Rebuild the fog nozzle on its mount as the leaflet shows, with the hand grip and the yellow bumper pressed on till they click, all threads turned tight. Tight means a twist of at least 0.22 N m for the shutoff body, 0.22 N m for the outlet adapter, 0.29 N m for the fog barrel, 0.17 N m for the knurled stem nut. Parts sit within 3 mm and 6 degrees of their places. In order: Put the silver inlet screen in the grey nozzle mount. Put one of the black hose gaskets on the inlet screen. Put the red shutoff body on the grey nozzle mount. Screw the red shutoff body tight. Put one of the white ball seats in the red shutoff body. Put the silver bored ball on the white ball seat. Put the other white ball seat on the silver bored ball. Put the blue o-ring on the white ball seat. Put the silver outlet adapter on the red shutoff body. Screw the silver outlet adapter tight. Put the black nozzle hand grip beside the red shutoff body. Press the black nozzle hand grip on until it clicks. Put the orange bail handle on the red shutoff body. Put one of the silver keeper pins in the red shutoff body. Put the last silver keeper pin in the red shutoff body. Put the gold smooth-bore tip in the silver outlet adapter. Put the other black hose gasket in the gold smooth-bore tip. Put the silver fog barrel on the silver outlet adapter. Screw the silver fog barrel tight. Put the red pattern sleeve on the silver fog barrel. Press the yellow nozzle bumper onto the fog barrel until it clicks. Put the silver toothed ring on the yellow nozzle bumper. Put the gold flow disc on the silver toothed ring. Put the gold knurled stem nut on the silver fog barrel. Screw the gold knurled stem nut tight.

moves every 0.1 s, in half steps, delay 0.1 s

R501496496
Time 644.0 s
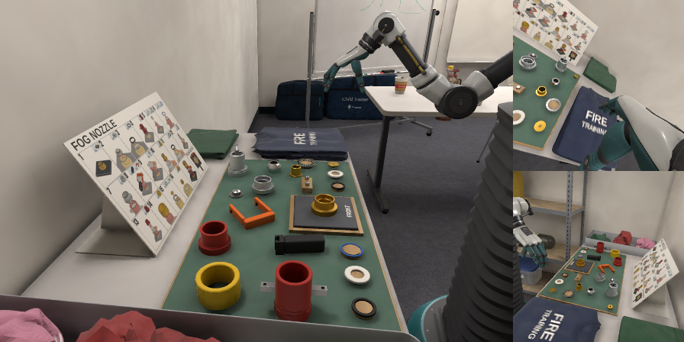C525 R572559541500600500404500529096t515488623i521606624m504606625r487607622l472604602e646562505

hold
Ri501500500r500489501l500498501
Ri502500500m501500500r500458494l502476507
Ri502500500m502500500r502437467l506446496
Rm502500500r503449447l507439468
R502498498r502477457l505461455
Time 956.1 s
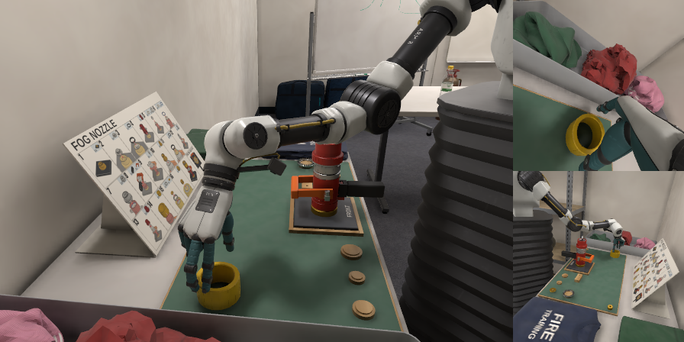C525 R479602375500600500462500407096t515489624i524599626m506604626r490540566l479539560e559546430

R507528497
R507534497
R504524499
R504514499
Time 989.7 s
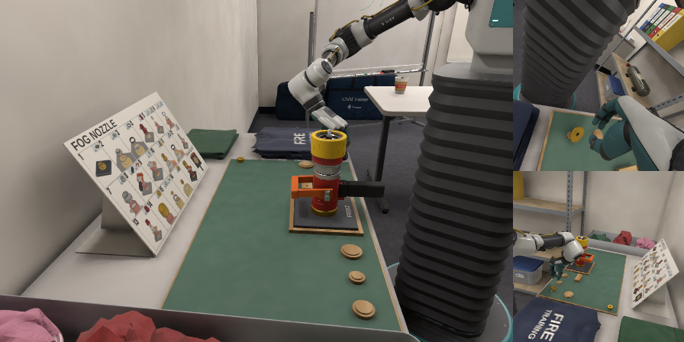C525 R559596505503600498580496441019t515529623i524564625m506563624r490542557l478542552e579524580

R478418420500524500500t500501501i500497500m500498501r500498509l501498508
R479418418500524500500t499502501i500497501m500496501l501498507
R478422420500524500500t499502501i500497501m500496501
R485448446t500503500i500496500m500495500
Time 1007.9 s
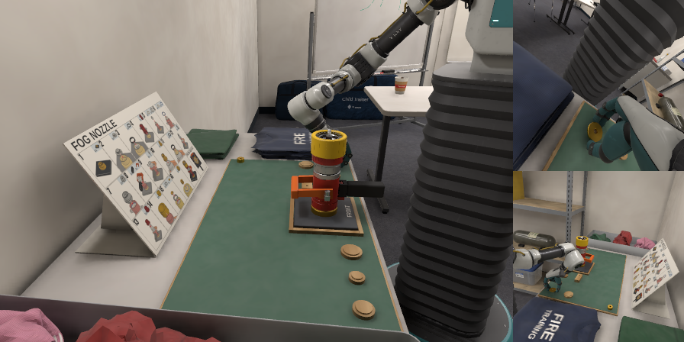C525 R562615516503600500599497488032t515522624i524569626m506569625r490540566l478539560e591547567

Rt500502500m500499500
Rt500508499i500498499m500499499r500500499l501500499
Rt501513498i500496499m499498499r500500497l501500497
Rt501513497i499495499m500496498
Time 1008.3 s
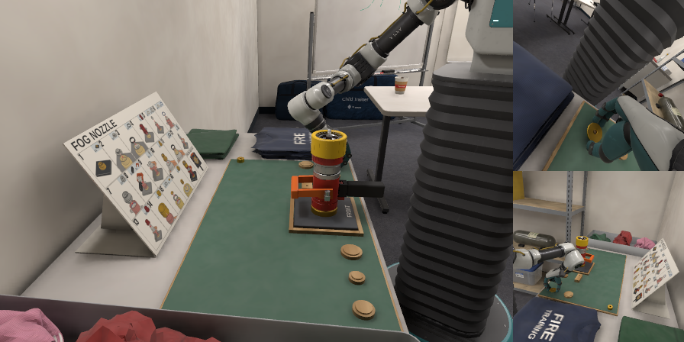C525 R562615516503600500599497488031t515523625i524568625m506568625r490540566l479539559e591547567

Rt501512497i499493499m500493498r500500497l501500497
Rr500500497l501500497
Ri499492498
R500498498r500500497l500500498
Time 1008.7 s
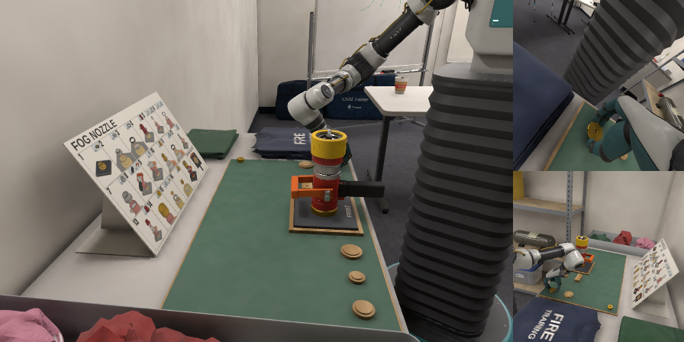C525 R562615516503600500599497487029t515524624i524568626m506568625r490540561l479539555e591547567

Rr500500497l500500498
R500486498500502500500
R500466498500504500500i499494499r500501498l500501498
R497440493500514500500
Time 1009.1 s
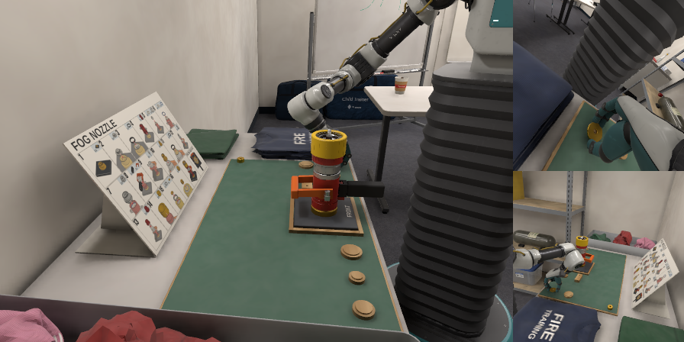C525 R562613516503600500599497487029t515523624i524567625m506567625r490540559l479539553e589545569

R496416483500524500500
R493404468500532500500r499501499l500501499
R490398451500536500500
R485402435500536498500
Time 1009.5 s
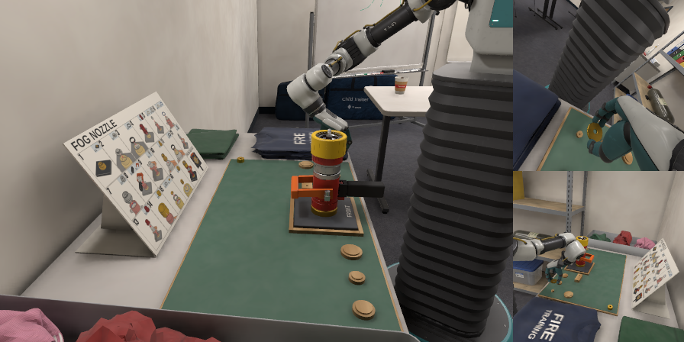C525 R560597512503600500595497470029t515523624i524568626m506567625r490541557l478541552e579528577

R481406426498536498500r500501499l500501499
R478414420498534500500
R475422415500532500500
R474428409500532500500
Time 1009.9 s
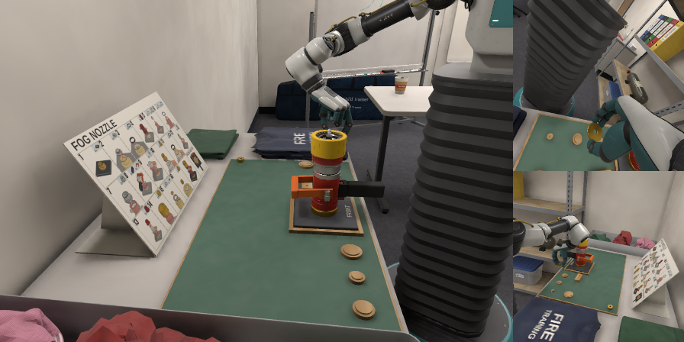C525 R556579497503600499585497447029t515523624i524568626m506567625r490542556l478542551e574525572

R475432407500532500500
R475436407500532500500
R474438402500532500500
R473444398500534502500
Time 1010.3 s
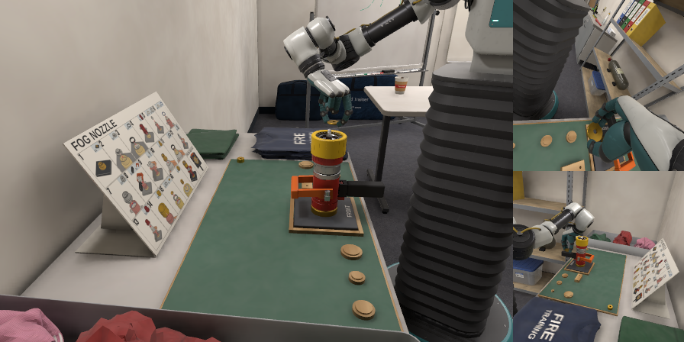C525 R550566478503600498571496430029t515523624i524568626m506567625r490542556l478542551e573537554

R473448396500536502500
R472454400500536502500
R472460402500538502500
R476472411500540502500
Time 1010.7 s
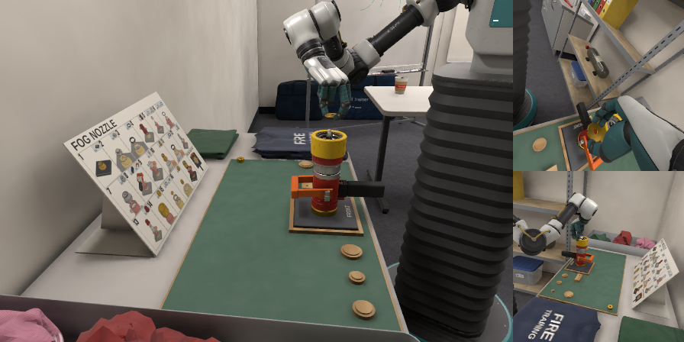C525 R544556457503600497551496414029t515523624i524568626m506567625r490542556l478542551e575543528

R481484424500542502500
R485498444500540502500
R489512463500540502500
R496516483500530502500
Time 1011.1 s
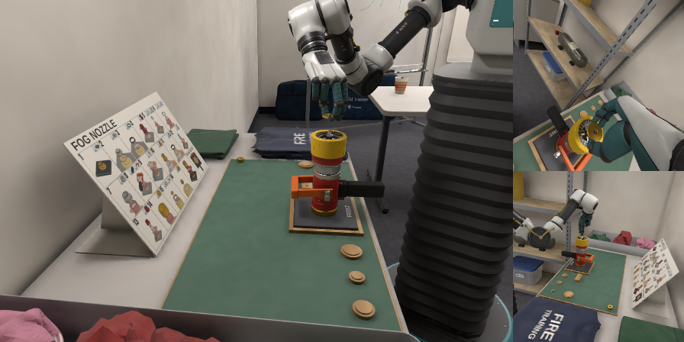C525 R540553442502600497525496403029t515523624i524568626m506567625r490542556l478542551e580546514

hold
hold
hold
hold
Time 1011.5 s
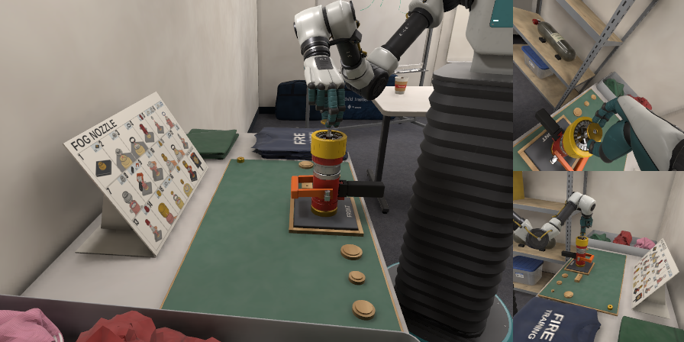C525 R539556441501600496515496401029t515523624i524568626m506567625r490542556l478542551e582547514

hold
R506498501
hold
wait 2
R504506499500502498500
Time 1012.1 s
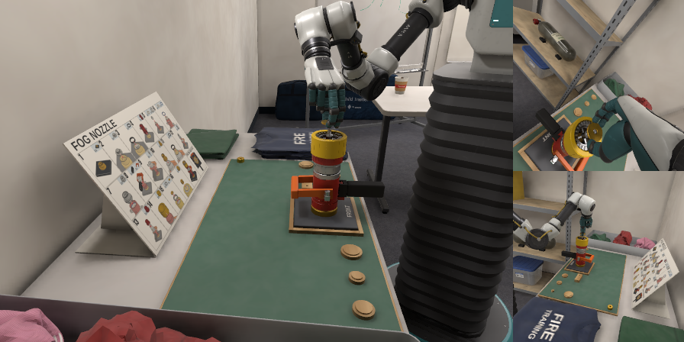C525 R540556441501600496515496401029t515523624i524568626m506567625r490542556l478542551e582547514

R504516499
R504514499500500498500
hold
hold
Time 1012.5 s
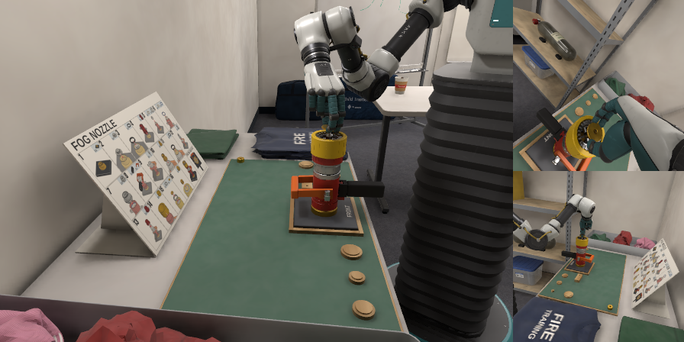C525 R540559441502600497515496401029t515523624i524568626m506567625r490542556l478542551e583548515

hold
hold
hold
R502494500
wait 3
R504498499
R506500499
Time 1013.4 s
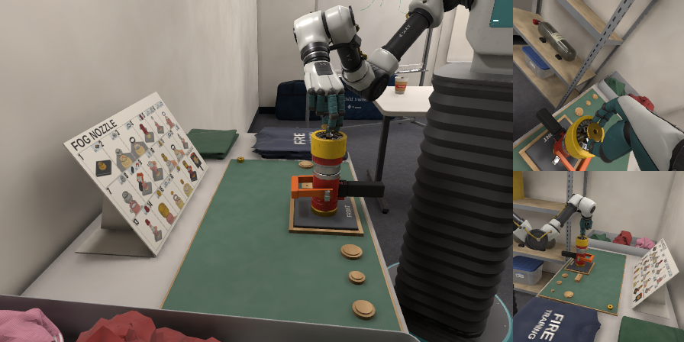C525 R540558441502600496515496401029t515523624i524568626m506567625r490542556l478542551e583548515

Rt502512497r500501500
hold
R502496500
hold
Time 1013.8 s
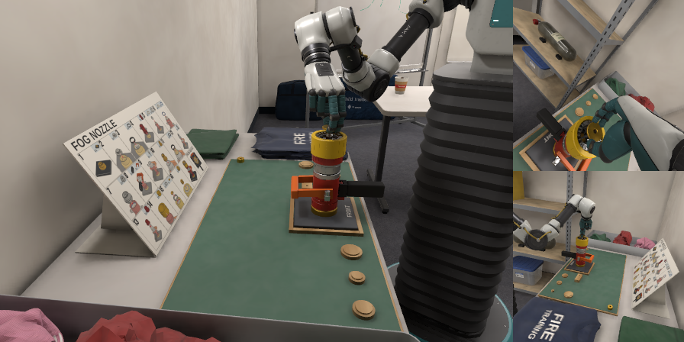C525 R540559441502600497515496401029t516523624i524568626m506567625r490543556l478542551e583548515

hold
R502502500
R502510500
hold
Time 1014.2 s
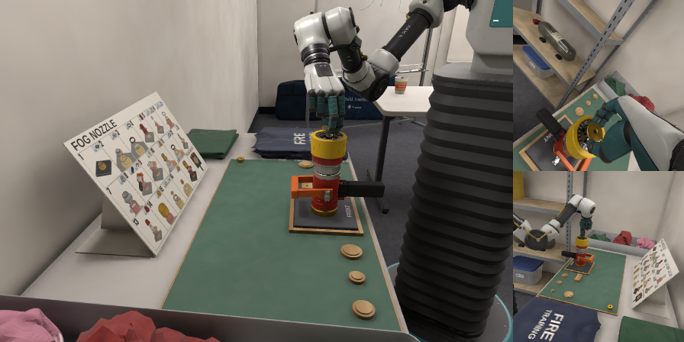C525 R540560441502600496515496401029t517523624i524568626m506567625r490543556l478542551e583549515

R504502501t500512498
hold
hold
hold
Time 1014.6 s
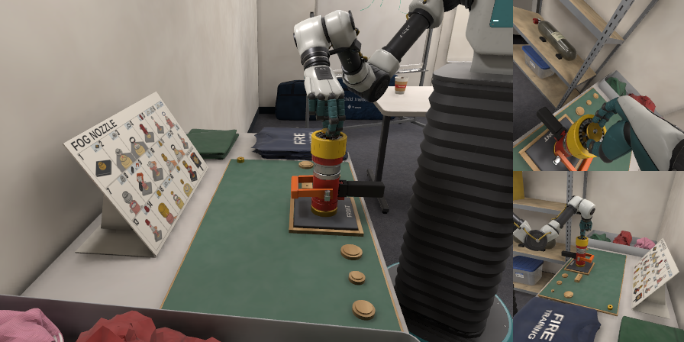C525 R540561441502600496515496401029t516523624i524568626m506567625r490543556l478542551e584549515

Rt500509499i500495499m500496499
Rt500503500i500498500m500499500
Rt500499500i500501500m500501500
Rt500497500i499503500m500503500
Rt500495500i499505500m500505500
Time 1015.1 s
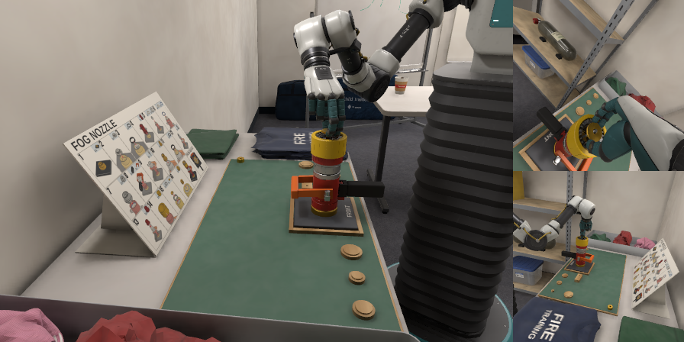C525 R540561441502600496515496401032t516521625i524569626m506568626r490543556l478542551e584549515

Rt500494500i500508500m500508500r500499502l500498504
Rt499497500m500506500r500498506l500499503
Ri500503500r500499504l501498506
Rl501500503
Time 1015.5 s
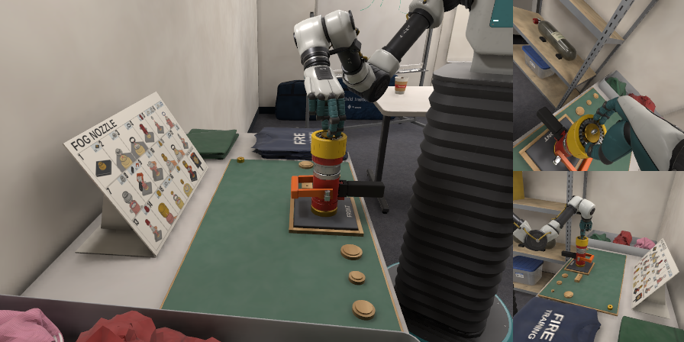C525 R540561441502600496515496401045t516516625i524577626m506576625r490541560l478540554e584549515

Rr500500502l500500503
Rt500501500l500500502
Rr500500502
Rr500500502
Rr500500502l501500501
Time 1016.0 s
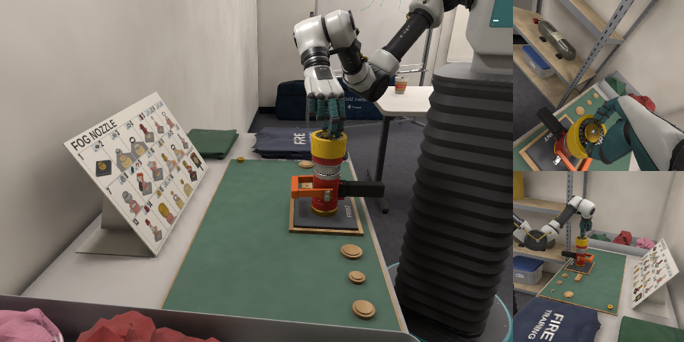C525 R540561441502600496515496401044t515517625i523577626m506576625r490541564l478540558e584549515

Rr500500502
R504494501500502500500
R501478504500510500500r500499501l500499501
R495462513500522500500t500502500i500498500m500499500r500499501
R481464533502532500500t500506499i500496499m500497499r500499500l500499500
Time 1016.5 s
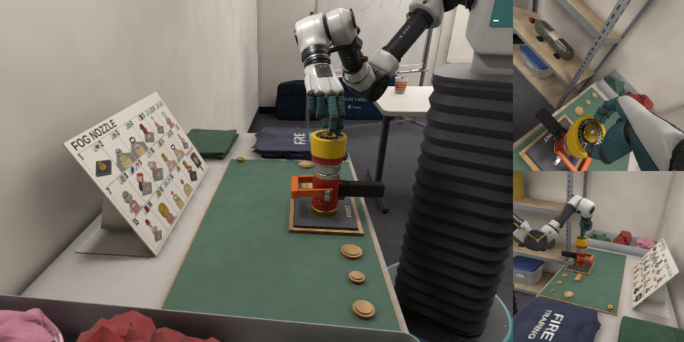C525 R539557442502600496508496400044t515518625i523576626m506576625r490540566l479539560e583549516

R470480555502538500500t500501500i500498500m500499500r500500501
R457502577502540500500t499500500i500499500m500499500
R448516591502538502500
R443528596502534500500l500501500
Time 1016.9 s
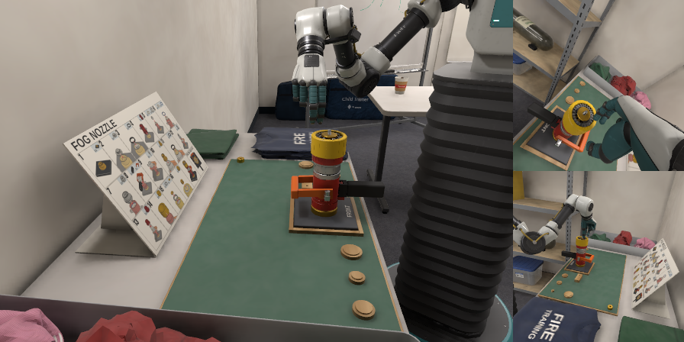C525 R531557456501600497481498402039t515520625i523574626m506575625r490540566l479538559e579547535

R443534594500532500500
R445538593500530500500
R446542591502528502500
R446544589502526500500
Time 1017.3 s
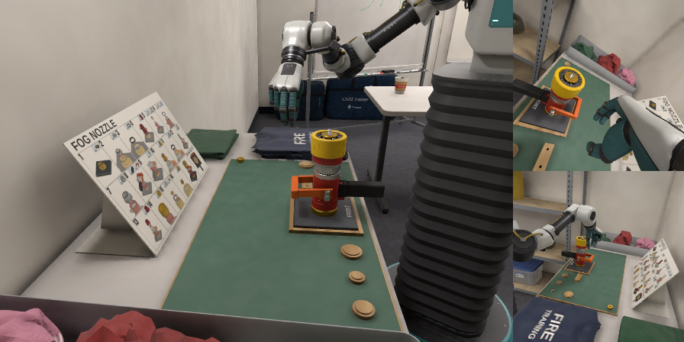C525 R518565475500600498460498408040t515520625i523574626m506574625r490540566l478539559e575536560

R446546589500526500500
R446548591500526500500
R446550589502524500500
R447552587502524500500
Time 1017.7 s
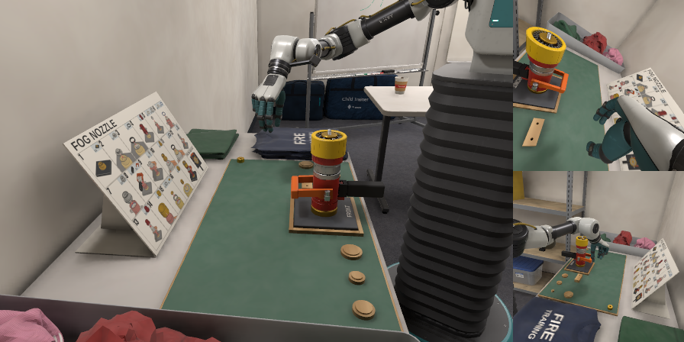C525 R507576494500600498444499417040t515520625i523574626m506574625r490540566l478539559e574523574

R447554585502526502500
R449556585502528502500
R450558583502528500500
R450560583502528500500
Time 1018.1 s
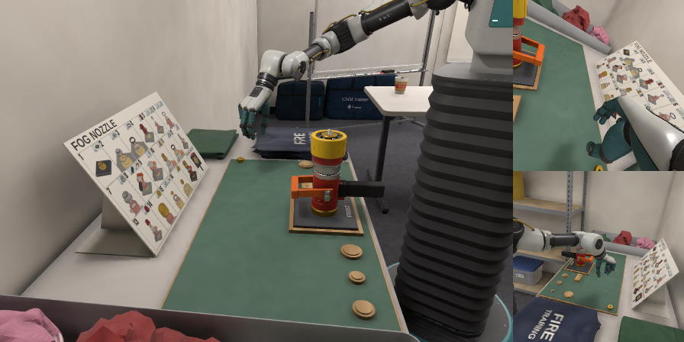C525 R496588512500600499429499429040t515520625i523574626m506574625r490540566l478539559e576522577

R452562580502530500500
R456564574502534500500
R462562565502536500500
R474554546502536500500
